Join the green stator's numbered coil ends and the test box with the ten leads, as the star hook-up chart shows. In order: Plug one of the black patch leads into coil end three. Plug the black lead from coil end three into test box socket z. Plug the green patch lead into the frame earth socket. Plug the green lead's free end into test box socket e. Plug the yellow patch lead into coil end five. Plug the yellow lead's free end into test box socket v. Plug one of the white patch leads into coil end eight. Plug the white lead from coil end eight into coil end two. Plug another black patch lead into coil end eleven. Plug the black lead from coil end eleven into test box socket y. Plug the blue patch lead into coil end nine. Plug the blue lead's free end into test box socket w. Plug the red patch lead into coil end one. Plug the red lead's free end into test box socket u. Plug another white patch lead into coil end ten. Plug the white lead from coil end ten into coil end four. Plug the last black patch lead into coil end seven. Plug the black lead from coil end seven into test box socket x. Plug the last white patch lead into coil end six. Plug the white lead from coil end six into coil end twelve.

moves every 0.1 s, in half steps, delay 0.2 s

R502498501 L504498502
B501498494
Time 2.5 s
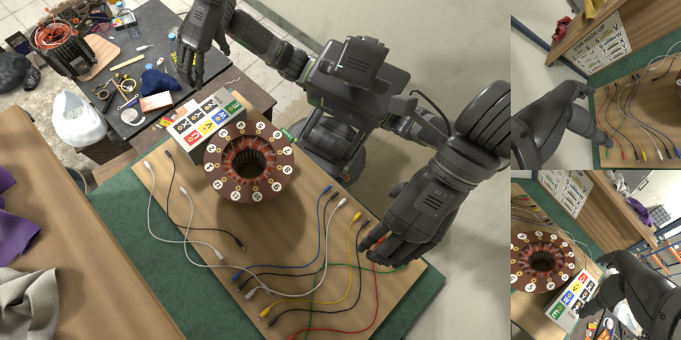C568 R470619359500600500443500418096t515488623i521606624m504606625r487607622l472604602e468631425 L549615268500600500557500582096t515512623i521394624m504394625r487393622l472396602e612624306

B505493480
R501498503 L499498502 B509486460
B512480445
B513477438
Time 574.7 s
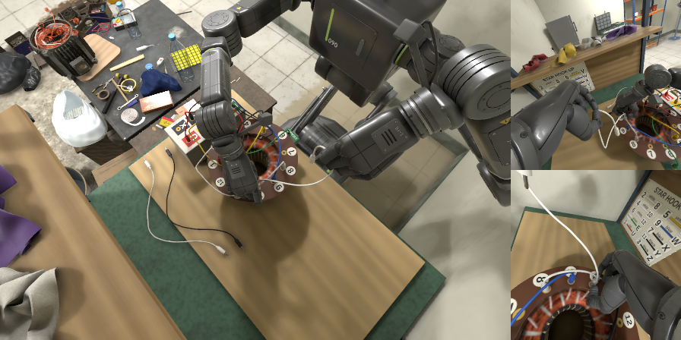C568 R495666301527596505517500401015t517526606i517568608m506544575r490541566l478539560e473631399 L526606296463591518574517565000t518461607i519448608m507455563r490457556l478458551e619619290

R496458503
R496444503
R498440504
R498444504e508464493
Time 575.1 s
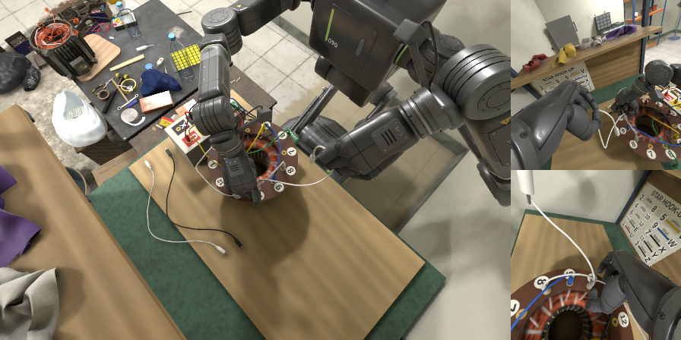C568 R495660301527596505517500401022t516522606i517572608m506544575r490541566l479539560e473629399 L526606296463591518574517565000t518461607i519448608m507455563r490457556l478458551e619619290

R498452504
R498470504
hold
hold
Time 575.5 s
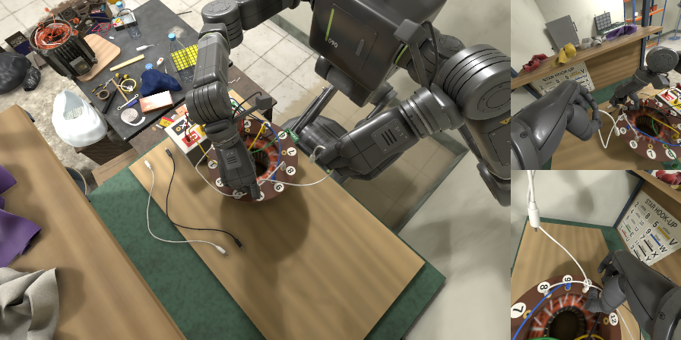C568 R494650301527596505517500401022t516521606i517572608m506544575r490541566l479539560e475622398 L526606296463591518574517565000t518461607i519448608m507455563r490457556l478458551e619619290

hold
R478482507t500502500i500498500m500500499
R456466515500502500500t501508498i501492497m500500497r500500498l500500498 L499498506
R442454533498510499500t501505500i501495500m500499500r500499500l500499500 L490502519
R444456552498518499500t501508498i501493498m500500499r500500499l500500499 L478506534
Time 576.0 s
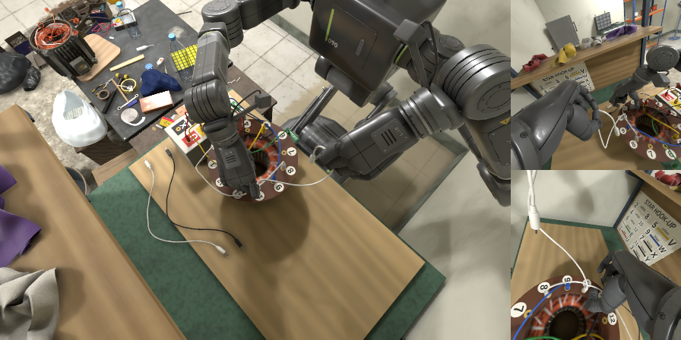C568 R491648301527596505517500401020t516522606i517571607m506544574r490541566l479539560e475620398 L526606296463591518574517565000t518461607i519448608m507455563r490457556l478458551e619619290

R462470568498526499500t500497501i500501502m500500501r500500501l500500501 L470508545
R485484576499534497500t500500499i500497500e443488587 L465510549
R504498579499536497500t500497501i499503501m500500501r500500501 L462512555
R510498580499536497500 L461514557
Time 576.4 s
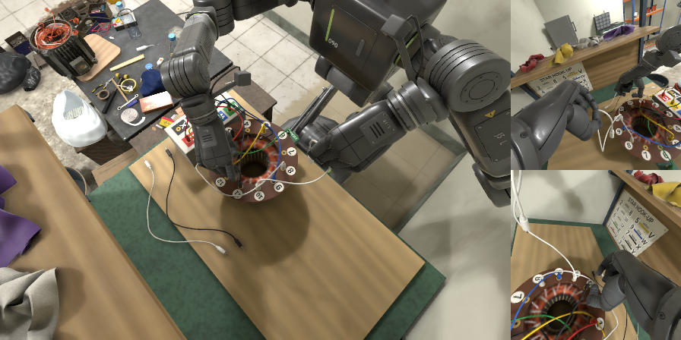C568 R482641309528596501505499400010t517529605i518565606m506544573r490540565l479539559e467618408 L522607301463591518574517565000t518461607i519448608m507455563r490457556l478458551e615619289

R512500576500536496500t500499501 L460514558
R509500577500536496500 L459514560
R509500577500536496500 L458514559
R508500579501538498500 L458514559
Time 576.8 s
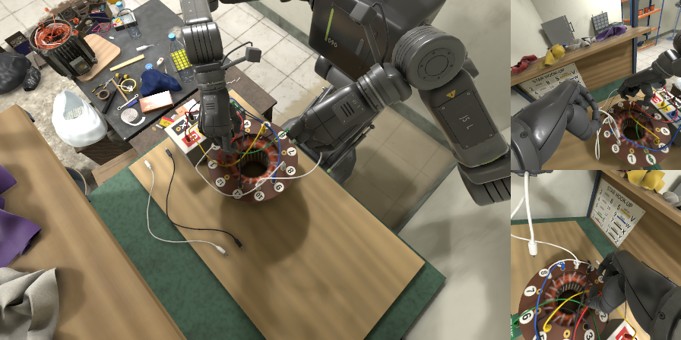C568 R483641325529595492480498402014t517526606i517568607m506544574r490540566l479539559e458616427 L514610312463591517574517565000t518461607i519448608m507455563r490457556l478458551e606618289

R509500577501538498500e492478568 L459514560
R510500575499536497500 L459514560
R510498575500536496500 L460514558
R510500575500536496500 L459514557
